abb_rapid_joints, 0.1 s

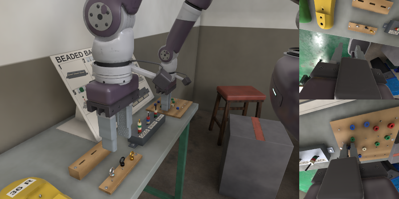R joints -2 48 34 71 0 26 3, 493 -171 22, 0 0 -100, 0 -100 0, 11. L joints 13 20 31 100 0 28 -13, 416 269 159, 1 0 -100, 0 -100 0, 40. Torso joints 759. Base. Camera 206 540 389, 42 -82 -40, -89 -46 1
T_ROB_R: MoveAbsJ [-2.4,48.3,34.1,71.4,-0.3,25.9,2.8], vmax, fine, tool0;
T_ROB_R: g_MoveTo 11.0;
T_ROB_L: MoveAbsJ [12.7,20.3,30.6,100.4,0.0,27.9,-12.7], vmax, fine, tool0;
T_ROB_L: g_MoveTo 39.9;
Set_torso [759.0];
Set_base [0.0,0.0,0.0];

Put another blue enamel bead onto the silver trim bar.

T_ROB_R: MoveAbsJ [-2.4,47.6,34.1,71.8,-0.3,26.1,2.8], vmax, fine, tool0;
T_ROB_R: g_MoveTo 0.4;
